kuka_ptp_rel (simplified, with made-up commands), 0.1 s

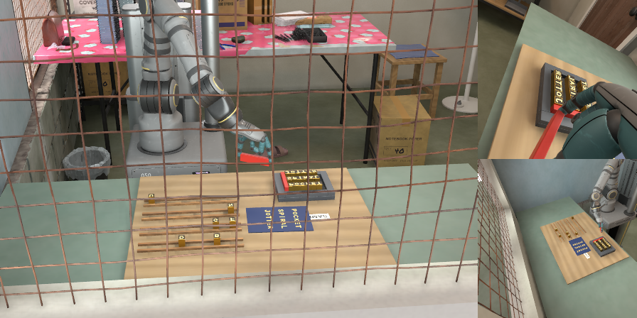R joints 11 -3 39 130 53 40 -70, 312 254 83, -21 8 -97, 43 90 -2, 52, tips 12 -4 104, 13 82 105, 6 38 53. Torso joints 485. Base. Camera 1624 114 743, -89 7 -45, 8 100 -1

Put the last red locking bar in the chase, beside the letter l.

PTP_REL {A1 -1.24, A2 1.48, A3 1.85, A4 -1.31, A5 -8.52, A6 -4.48, A7 12.50}
GRIP(36.4)
